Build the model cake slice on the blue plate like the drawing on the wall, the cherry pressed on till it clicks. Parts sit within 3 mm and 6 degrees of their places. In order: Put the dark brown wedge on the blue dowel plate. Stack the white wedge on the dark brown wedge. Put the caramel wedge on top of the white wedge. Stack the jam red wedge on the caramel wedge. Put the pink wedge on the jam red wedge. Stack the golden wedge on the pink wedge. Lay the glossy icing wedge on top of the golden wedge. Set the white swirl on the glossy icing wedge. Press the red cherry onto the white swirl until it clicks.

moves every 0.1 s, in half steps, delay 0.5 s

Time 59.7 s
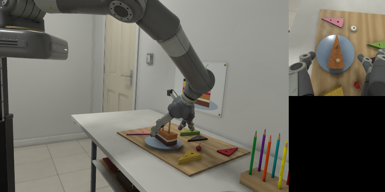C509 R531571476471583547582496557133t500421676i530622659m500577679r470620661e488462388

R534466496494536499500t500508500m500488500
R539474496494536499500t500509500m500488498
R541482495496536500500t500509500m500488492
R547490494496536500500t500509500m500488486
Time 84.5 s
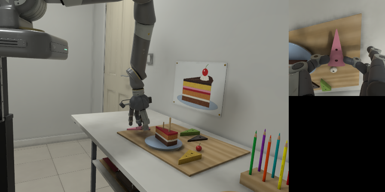C509 R502582514516598508467497594037t500468659i530598675m500528660r470603673e492434452

R539456451499550502500
R543458446499550502500r500498501
R544464445499550502500
R546468441500550500500
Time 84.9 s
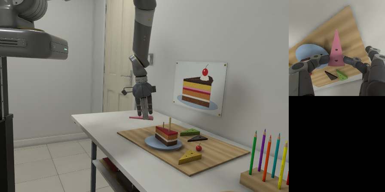C509 R507567508517598502502497600037t500468659i530595675m500528660r470601674e490423445

R546474441498548499500
R546478441497548501500e499496465
R541486447499544502500
R537496454500536500500
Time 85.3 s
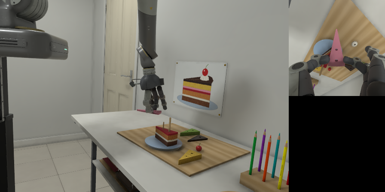C509 R515557497516599495540498592037t500468659i530594676m500528660r470601674e488416436

R528508465500526500500
R517516477500518500500
R510518487500512500500
R503514495
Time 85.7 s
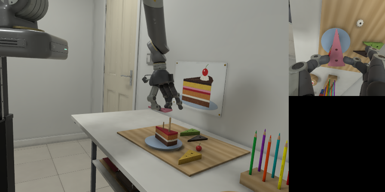C509 R525551484513599489570499571037t500468659i530594676m500528660r470600675e487413429

R500508500
hold
hold
hold
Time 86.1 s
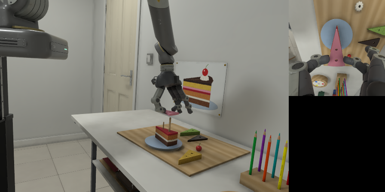C509 R530553477510599487583499556037t500468659i530594676m500528660r470600675e488415425

hold
hold
hold
hold
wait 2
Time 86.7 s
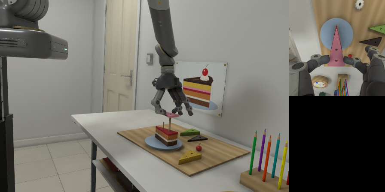C509 R530555476510599487583499556037t500468659i530594676m500528660r470600675e488417425

R501502498
R501506498501500503500
R501510498
R500510500
R500510500
R500510500
R500510500
R500512500
R500512500t500514493m500480491r500499500
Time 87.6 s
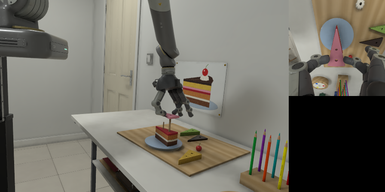C509 R531557476509599488583500556037t500468659i530594676m500528660r470600675e489418425

R500510500
R500510500
R500510500r500497501
R500510500
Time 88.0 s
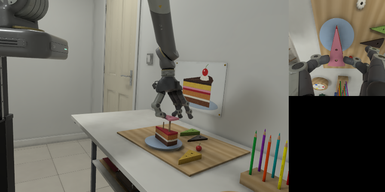C509 R531559476509599488583500556037t500468659i530594676m500528660r470600675e490419425

R500510500
R500510500
R500510500
R500510500
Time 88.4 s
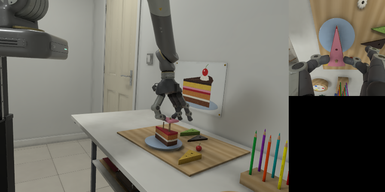C509 R531561476509599487583500556037t500468659i530594676m500528660r470599675e490421426

R500510500
R500510500
R500510500
R500510500
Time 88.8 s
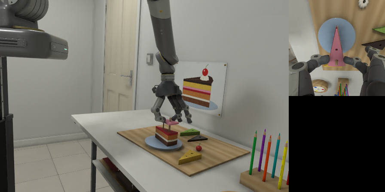C509 R531563476509599487583500556037t500468659i530594676m500528660r470596676e491423427

R500510500
R500510500
R501510498e503510495
R501510498e503510495
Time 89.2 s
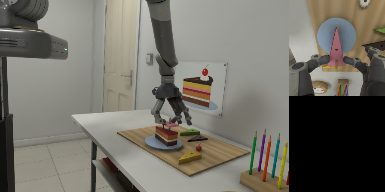C509 R531566476509599488583500556037t500468659i530594676m500528660r470596676e492424427

R500510500e503510499
R501510498
R501498498
hold
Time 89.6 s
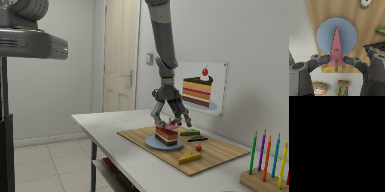C509 R531568476509599488583500556037t500468659i530594676m500528660r470596676e492426428

hold
hold
hold
hold
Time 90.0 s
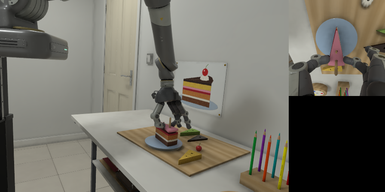C509 R530570477509599488583500556036t500469658i530594676m500528660r470596676e493428427

hold
R501500498497500496500
R499498497494500494500
hold
R501500498
R501504498498500499500
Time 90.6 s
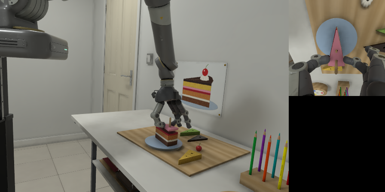C509 R530569477509599488583500556036t500469658i530594676m500528660r470596676e493427427

R501508498
R501512498500500500500
R501512498
R502512497
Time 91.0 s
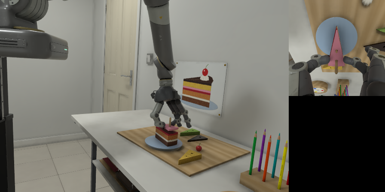C509 R530569477511598485583499556036t500469658i530594676m500528660r470596676e492426430

R501500498
hold
hold
hold
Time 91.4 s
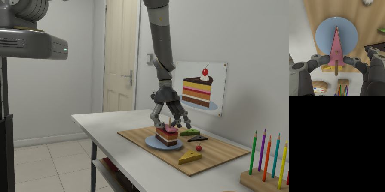C509 R530570477512598484583499556036t500469658i530594676m500528660r470596676e493427431

hold
hold
R501500498498500499500
R501498498494500494500
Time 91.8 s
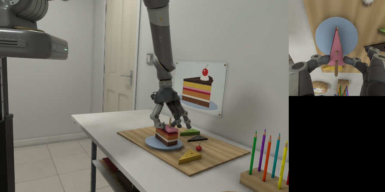C509 R530570477512598484583499556036t500469658i530594676m500528660r470596676e493427431

R501498498490502492500
R500498500490502490500
R500498500491500491500
hold
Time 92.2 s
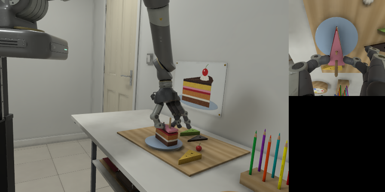C509 R530570477512598484583499556036t500469658i530594676m500528660r470596676e493427431

R501500498498500499500
R501504498
R500508500
R500510500
